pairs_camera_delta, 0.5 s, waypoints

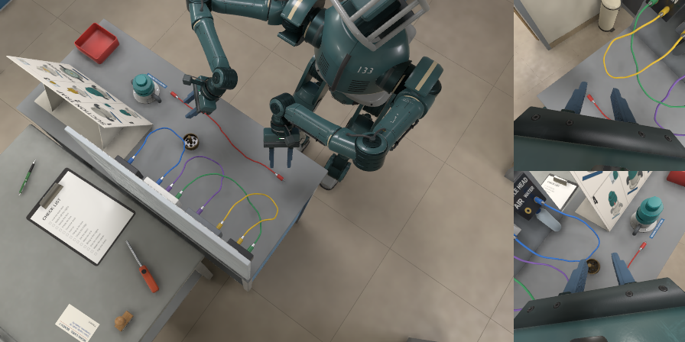R -225 -208 1505, -62 32 71, -16 -95 28, 44. L 76 -25 1477, 0 83 56, -100 1 -1, 44. Base. Camera 2431, 2 -30 -95

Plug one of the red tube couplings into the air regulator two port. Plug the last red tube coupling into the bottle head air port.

R: position x=-38 y=-73 z=+88 rotation rx=-0.3 ry=+5.6 rz=+18.0 | L: position x=-5 y=-8 z=+66 rotation rx=+0.2 ry=-3.9 rz=-12.5 grip=+1 | base forward=+0 left=+0 turn_left=+0.0
